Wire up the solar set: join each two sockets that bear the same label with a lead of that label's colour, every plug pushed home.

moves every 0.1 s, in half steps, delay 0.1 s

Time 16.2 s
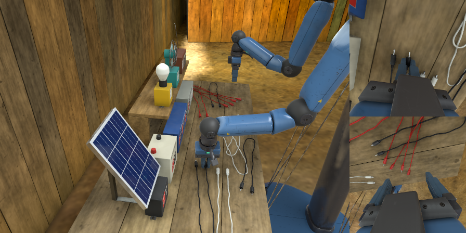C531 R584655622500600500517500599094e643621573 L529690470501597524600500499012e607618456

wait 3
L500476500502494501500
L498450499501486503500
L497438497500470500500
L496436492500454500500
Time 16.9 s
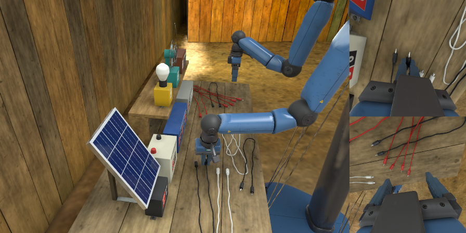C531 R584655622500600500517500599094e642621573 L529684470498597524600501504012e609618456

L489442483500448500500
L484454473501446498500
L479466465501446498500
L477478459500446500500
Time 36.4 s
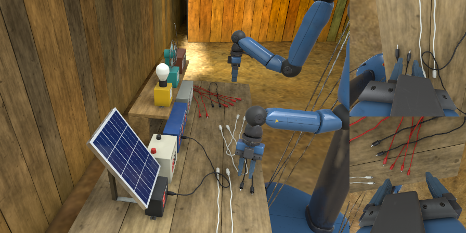C531 R584655622500600500517500599094e642621574 L563678442490596474407500538028e649622456

L496516499
L492532497
L493540495
L497540497
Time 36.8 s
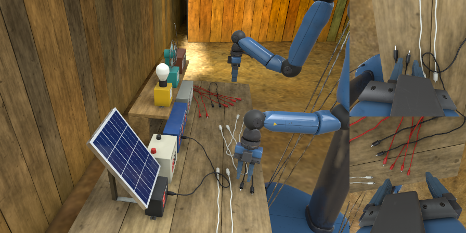C531 R584655622500600500517500599094e642621574 L561683442490596474408500538028e648622457

L500532500
L500522500
L500510500
hold
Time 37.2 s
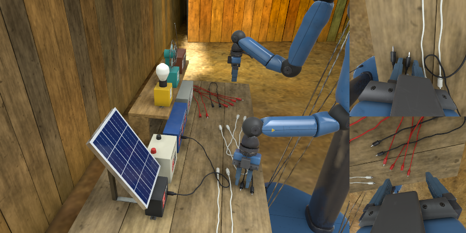C531 R584655622500600500517500599094e642621574 L561690441490596474407500538028e647622457

hold
L500500500503500499472
hold
L500500500500500500500
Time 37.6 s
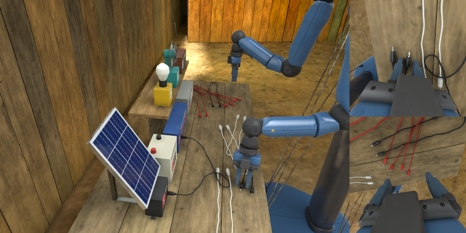C531 R584655622500600500517500599094e642621574 L561689441490596475408500538025e646622457

hold
hold
hold
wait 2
L500474500500504500500
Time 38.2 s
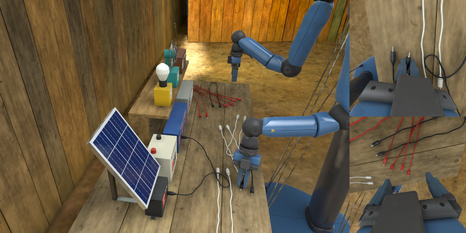C531 R584655622500600500517500599094e642621574 L561690441490596475408500538012e646622457

L498446499500512500500
L492432504500528500500
L483428506500542500500
L465438508500550500500
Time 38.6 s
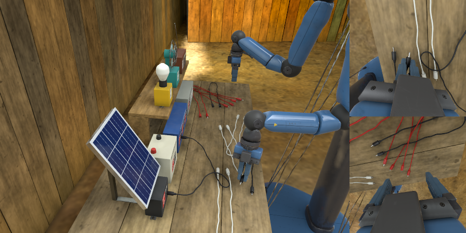C531 R583655622500600500517500599094e642621574 L560680442487596477413500548012e648622457

L450454514500554500500
L441472515500554500500
L438484518500552500500
L438494518500552500500
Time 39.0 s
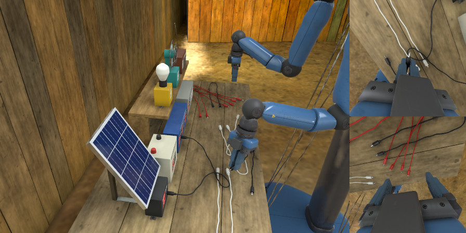C531 R584655622500600500517500599094e642621574 L550669444479596484439500579012e642623457

L438502518500554500500
L435506519500554500500
L434508518499552502500
L430510521499552502500
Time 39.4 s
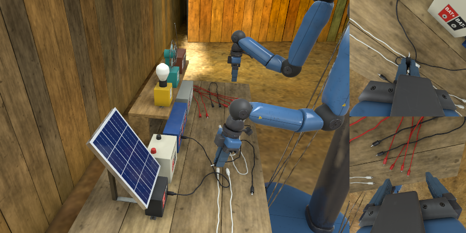C531 R584655622500600500517500599094e642621574 L536669448474596493475500597012e630623456

L426512522500552500500
L427516520500540500500
L434518516502524501500
L455514511
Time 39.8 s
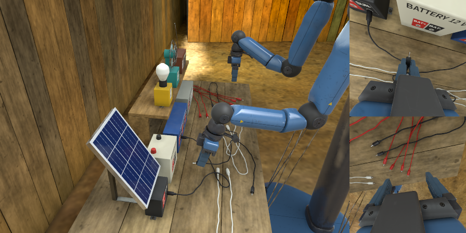C531 R584655622500600500517500599094e642621574 L520672453473596503512500599012e615620455

L476508506500502500500
L490504503
hold
hold
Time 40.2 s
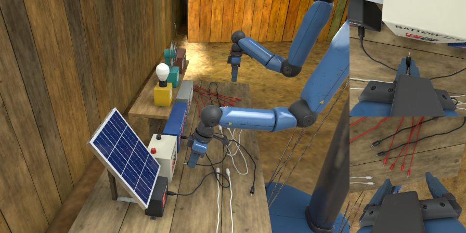C531 R583655622500600500517500599094e642621574 L513675454474596505516500599012e608618455

hold
hold
L496510518
L489520536499502502500
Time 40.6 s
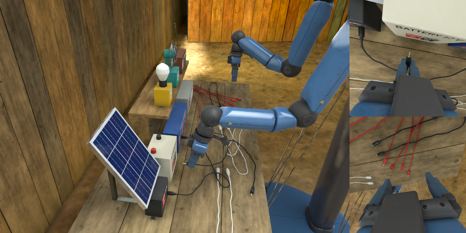C531 R583655622500600500517500599094e642621574 L513675455474596505516500599012e608618455

L485524548
L482524549
L478516537
L478508520
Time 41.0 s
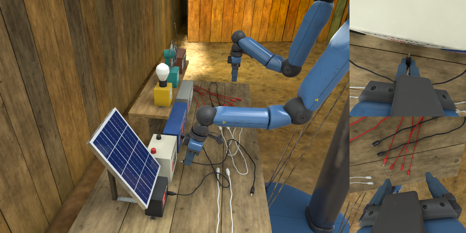C531 R584655622500600500517500599094e642621574 L509680465473596504517500599012e605617458

L478502509
L482500504
L482498504
L482498504
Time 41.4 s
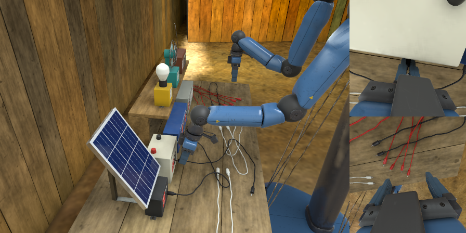C531 R583655622500600500517500599094e642621574 L504681467473596505517500599012e600615459

L485498501
hold
hold
L485496501
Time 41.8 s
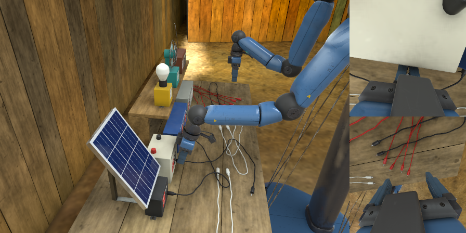C531 R584655622500600500517500599094e642621574 L503681467474596505517500599012e597614459

L475494504
L471492504
L466492505
L469492503
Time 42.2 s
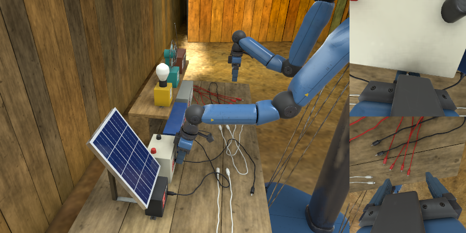C531 R584655622500600500517500599094e642621574 L501681467476597504517500599012e594612459

L471494502
L487496500
L503498497
L505498498
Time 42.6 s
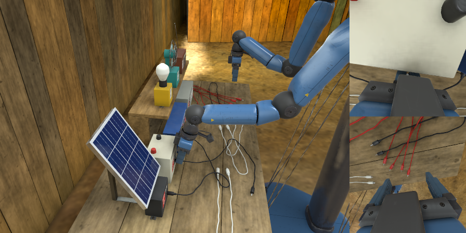C531 R584655622500600500517500599094e642621574 L501681467474597504517500599012e594612460

hold
hold
hold
L502498501 B500500500
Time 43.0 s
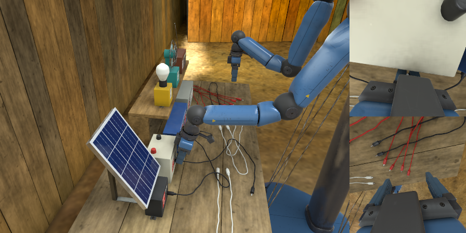C531 R583655622500600500517500598094e642621574 L501681467473596505517500599012e596613459

hold
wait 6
L502498501500500500516
hold
hold
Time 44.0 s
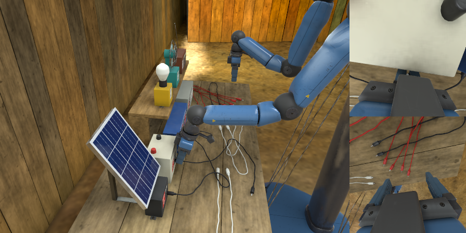C531 R583655622500600500517500598094e642621574 L501681467473596504517500599012e596613459

hold
hold
hold
hold
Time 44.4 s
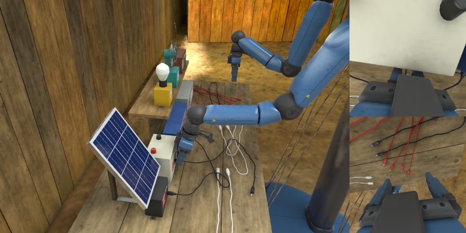C531 R583655622500600500517500598094e642621574 L501681468473596504517500599028e596613459

L503486497
L510462495
L532444488500492500500
L558436477500480500500
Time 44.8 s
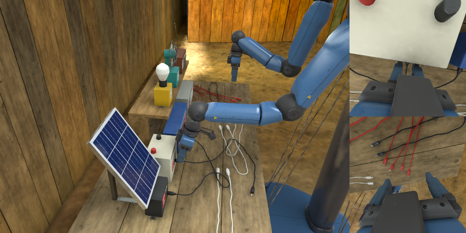C531 R583655622500600500517500598094e642621574 L503676467473596504516500599028e598614459

L577450465500468500500
L587472460501456498500
L588488458501450498500
L584498458501450498500
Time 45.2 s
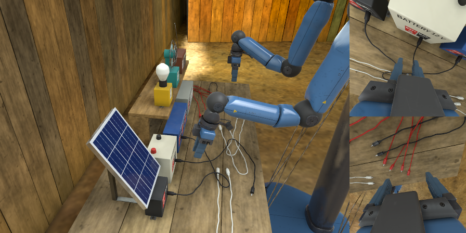C531 R584655622500600500517500598094e642621574 L521666459473596497489500599028e613620458

L578504461499450497500
L576504462499448497500
L578502463501448498500
L577502465500450500500
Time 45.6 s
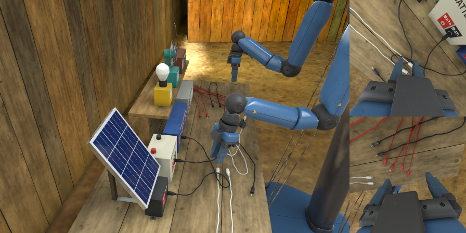C531 R583655622500600500517500598094e642621574 L538667451477597487451500587028e629622457

L577504465501450498500
L580504463501450498500
L583510460501450498500
L587518460501450498500
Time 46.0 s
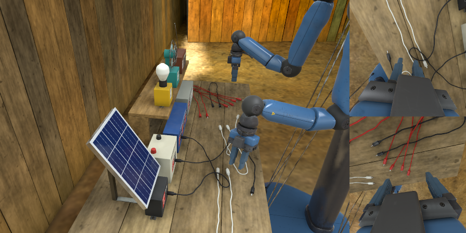C531 R583655622500600500517500598094e642621574 L556667443484597480422500562028e643623457

L576530466498458499500
L553544477498468499500
L528542487501480498500
L508528495
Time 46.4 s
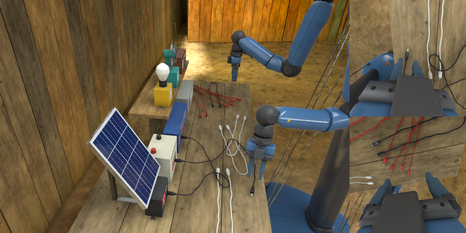C531 R584655622500600500517500598094e642621574 L571675436491597477407500537028e655621459

L500516500
hold
hold
hold
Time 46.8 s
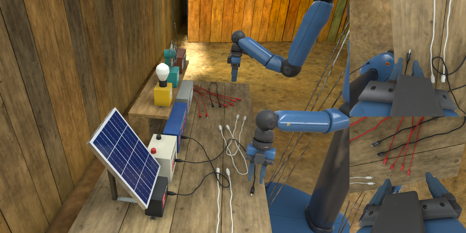C531 R583655622500600500517500598094e642621574 L571678436492597477406500535028e655621459

hold
hold
L497516497
L495534496502502501500
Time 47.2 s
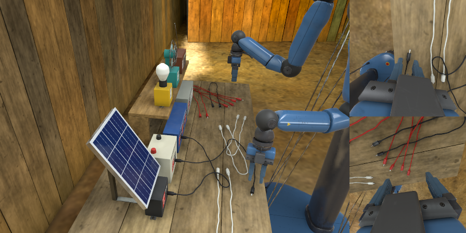C531 R583655622500600500517500598094e642621574 L571679436492597477407500536028e655621459

L497542497
L497540497
L498530499
L500520500
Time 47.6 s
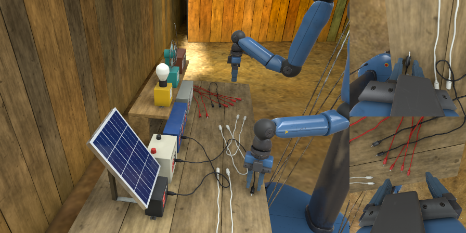C531 R583655622500600500517500598094e642621574 L570688435491597478407500536028e654621459

L500510500
hold
L500500500
L500500500500500500472
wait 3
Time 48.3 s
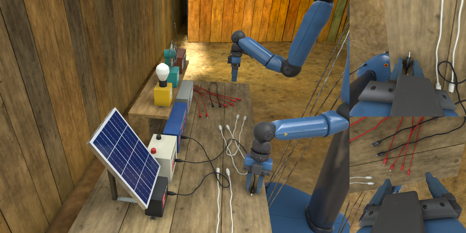C531 R583655622500600500517500598094e642621574 L570690435491597478407500536028e654621459

hold
hold
hold
hold
L500472500500506500500
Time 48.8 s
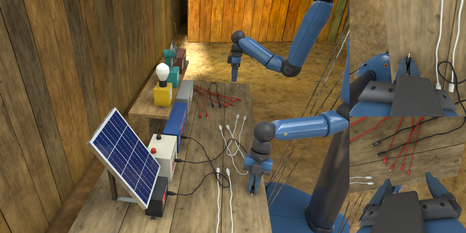C531 R583655622500600500517500598094e642621574 L570690435491597478407500536012e654621459

L497444501500512500500
L491428507500528500500
L483420517500544500500
L469432531500550500500
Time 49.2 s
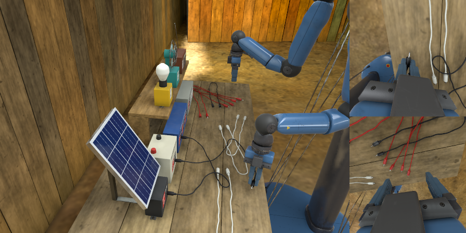C531 R583655622500600500517500598094e642621574 L569679436488597479412500547012e655621459

L457450542500552500500
L451468546500554500500
L450480550500554500500
L449490552500554500500
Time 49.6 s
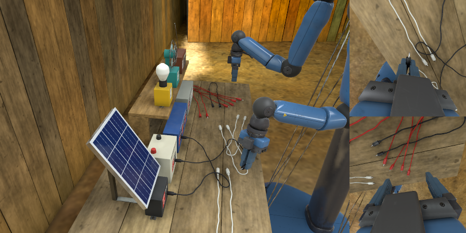C531 R583655622500600500517500598094e642621574 L560667444481597485438500578012e651622457

L448496553500554500500
L448500553500552500500
L448500555502552501500
L444500558502552501500
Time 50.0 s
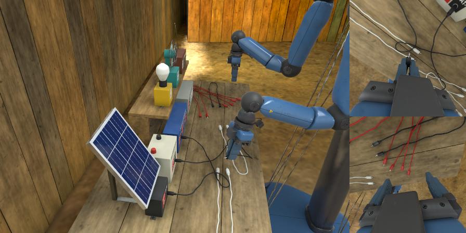C531 R583655622500600500517500598094e642621574 L549666456477597493475501597012e641623456

L442500559500550500500
L448498553500540500500
L459498542502528501500
L479498522500514500500
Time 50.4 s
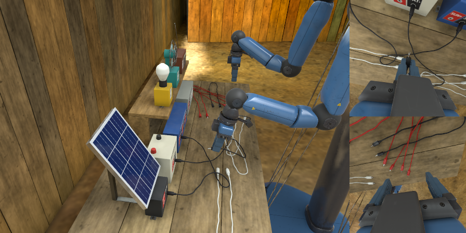C531 R583655622500600500517500598094e642621574 L536666469476597502511500599012e629622458

L495498507500504500500
hold
hold
hold
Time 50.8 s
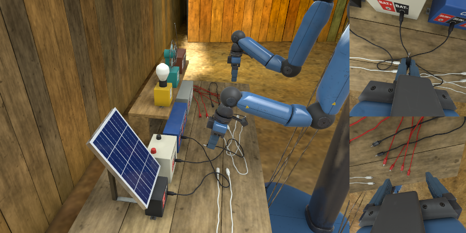C531 R583655622500600500517500598094e642621574 L533666472476597504518500598012e626622458

hold
B500498500
L500500500 B500490500
B500480500
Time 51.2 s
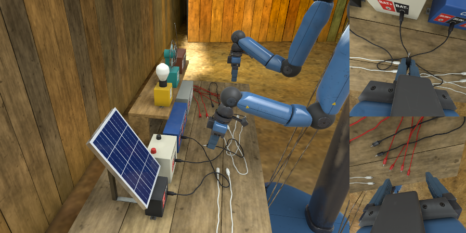C531 R583655622500600500517500598094e642621574 L533666472476597504518500598012e626622458

B500470500
B500461500
B501454500
B501450500
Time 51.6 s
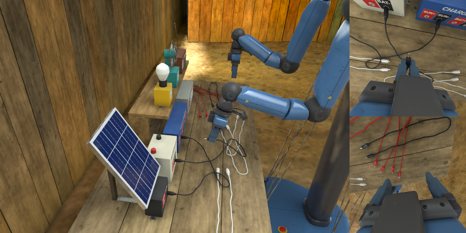C531 R586655637500600500517500598094e644621586 L536666486476597504518500598012e628622471

B500448500
B500449501
B500451501
B500455500
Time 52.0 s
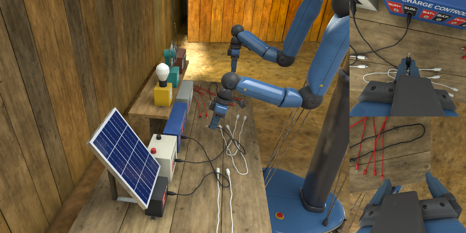C531 R590655660500600500517500599094e648621609 L540666510476597504517500598012e632622493

B500460500
B501468500
B500477500
B500487500
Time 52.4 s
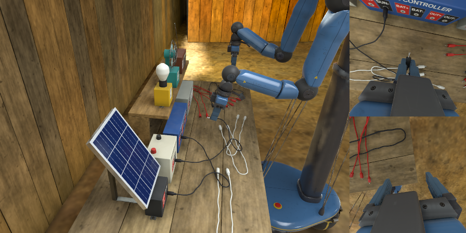C531 R593655677500600500517500599094e651621627 L543666527476597504517501598012e635622511

hold
hold
hold
hold
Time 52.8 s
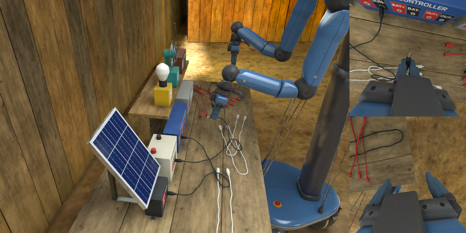C531 R593655678500600500517500599094e651621630 L543666528476597504517500598012e635622514

hold
hold
hold
hold
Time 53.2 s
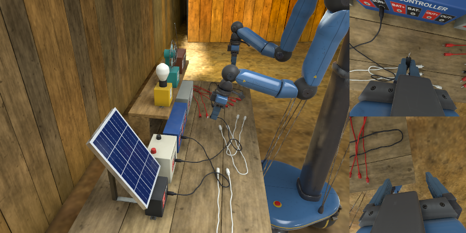C531 R593655679500600500517500599094e651621630 L543666528476597504517500598012e635622514

hold
hold
hold
L484506492
